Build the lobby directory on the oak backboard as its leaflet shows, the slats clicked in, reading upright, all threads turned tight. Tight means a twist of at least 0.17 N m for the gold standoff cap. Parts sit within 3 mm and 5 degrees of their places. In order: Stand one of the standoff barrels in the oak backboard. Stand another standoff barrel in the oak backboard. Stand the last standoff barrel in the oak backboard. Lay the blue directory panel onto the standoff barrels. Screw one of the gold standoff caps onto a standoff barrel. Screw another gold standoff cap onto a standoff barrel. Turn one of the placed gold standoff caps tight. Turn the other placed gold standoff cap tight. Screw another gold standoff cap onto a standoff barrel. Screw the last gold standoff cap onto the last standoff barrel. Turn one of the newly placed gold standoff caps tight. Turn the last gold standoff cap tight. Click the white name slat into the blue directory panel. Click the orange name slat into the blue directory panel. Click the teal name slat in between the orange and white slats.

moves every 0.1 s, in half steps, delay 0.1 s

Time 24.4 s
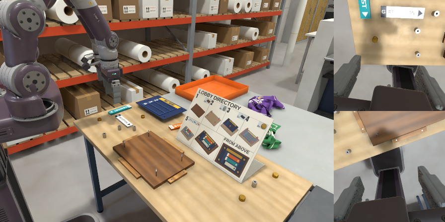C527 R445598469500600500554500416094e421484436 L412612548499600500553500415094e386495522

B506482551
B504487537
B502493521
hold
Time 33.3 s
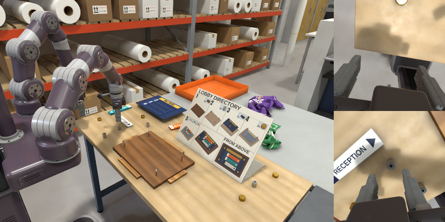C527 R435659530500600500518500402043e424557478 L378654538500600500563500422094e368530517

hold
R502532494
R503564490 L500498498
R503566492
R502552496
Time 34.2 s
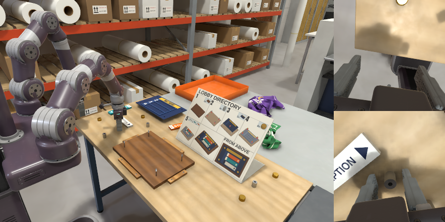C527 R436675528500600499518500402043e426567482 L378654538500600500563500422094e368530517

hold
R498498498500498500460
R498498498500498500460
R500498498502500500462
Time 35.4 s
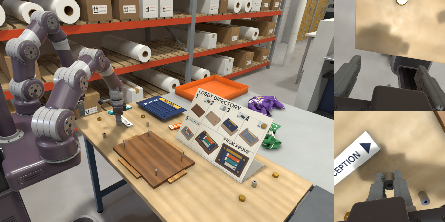C527 R436662527500600501519501402018e425555476 L378654538500600500563500422094e368530517

R541456427 L546498465500500500460
R552478410 L569498447500500500486
R554492406 L584498436
R552498406 L590498432
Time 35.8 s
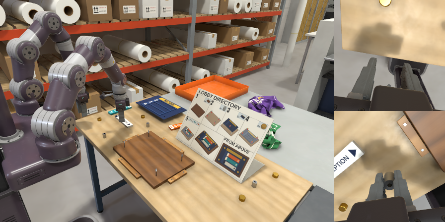C527 R445654512500600501519501402018e431544466 L390654530499600500563501422044e377530511

R552498406 L588500430
R552498406 L588504430
R552500406 L588508434
R552500406 L571520445
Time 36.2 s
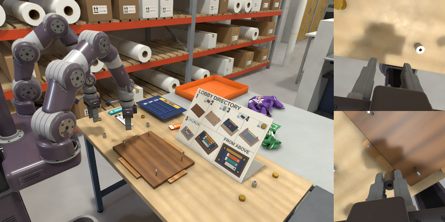C527 R456654492500600501519501402018e438539456 L409655516499600501563502422044e389532502

R554498406 L550526461
R552498406 L525518478498500496500
R552498406
R550498406
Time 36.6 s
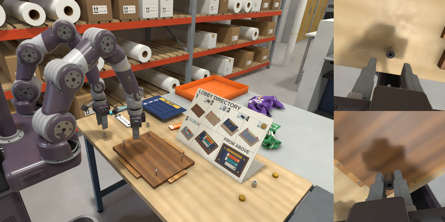C527 R468654472499600501519501402018e445536444 L419659509499600501563501422044e394536499

R552498408 L498498498
R552500406
R552500406
R552498406
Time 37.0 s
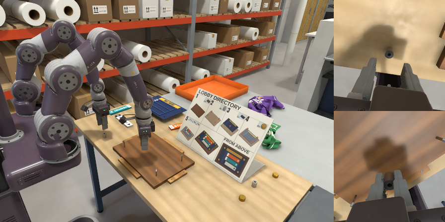C527 R479654452499600501519501402018e452535433 L418659509500600500563500422044e394536500

R550498408
R543498421
R532498440
R518498467
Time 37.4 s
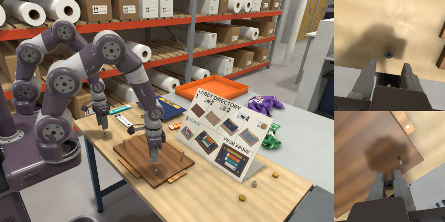C527 R489654435500600501519501402018e457536423 L419659509500600500563500422044e394536500

hold
R500498498
hold
hold
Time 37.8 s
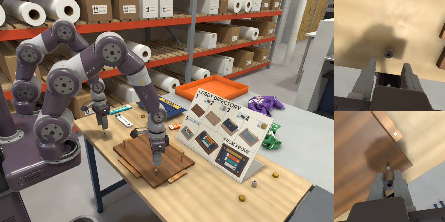C527 R491654432500600500519500402018e457536423 L419659509500600500563500422044e394536500

hold
hold
R496496502 L496498500
hold
hold
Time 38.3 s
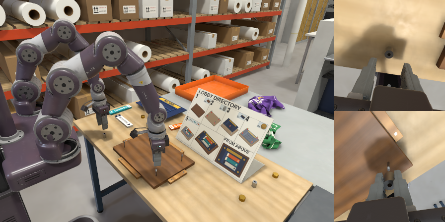C527 R491654432500600500519500402018e457536423 L418659509500600500563500422044e394536500

hold
L500534504
L500566506
L500566504
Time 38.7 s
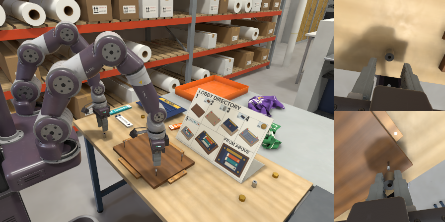C527 R491654432500600500519500402018e457536423 L419666510500600500563500422044e399542502

L498550500
L496534498
L498520500
hold
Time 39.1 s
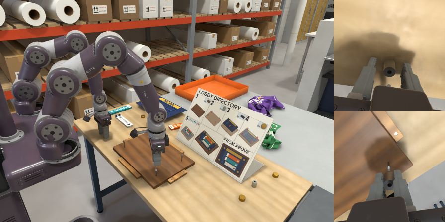C527 R491654432500600500519500402018e457536423 L419675510500600500563500422044e404548504

L498502500
hold
L498498500500500500460
R498498500 L498498500500500500460
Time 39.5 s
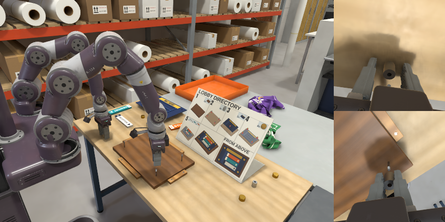C527 R491654432500600500519500402018e457536423 L419675510500600500563500422029e404549504

L498498500500500500471
hold
hold
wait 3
R504498502 L498472498
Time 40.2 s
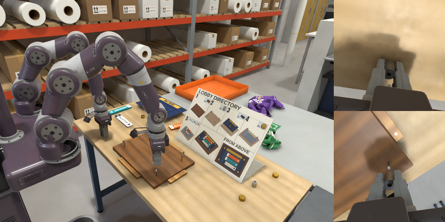C527 R491654432500600500519500402018e457536423 L419675510500600500563500422018e404549504

R510498501 L498442498
R512498501 L504420494
R510498501 L513412487
R506498502 L538430467
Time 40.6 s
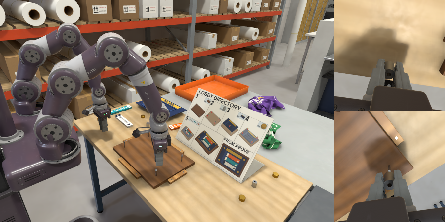C527 R494654433500600500519500402018e459537423 L420659509500600501563500422018e395537499

L565458448
L580480439
L582492436
L582496434
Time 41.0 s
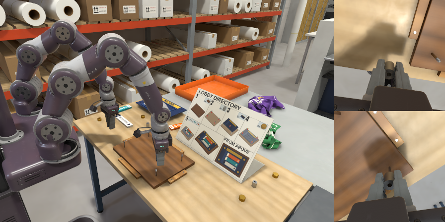C527 R494654433500600500519500402018e459537423 L436654497499600501563502422018e400537490

L580498435
L567498445
L551498459
L528498476
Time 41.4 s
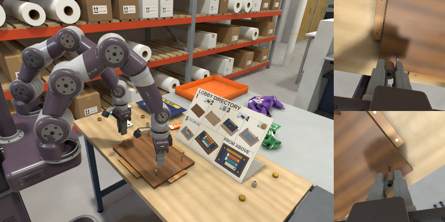C527 R494654433500600500519500402018e459537423 L451654485499600501563501422018e407542483

L509498491
hold
hold
R484514499 L488516495
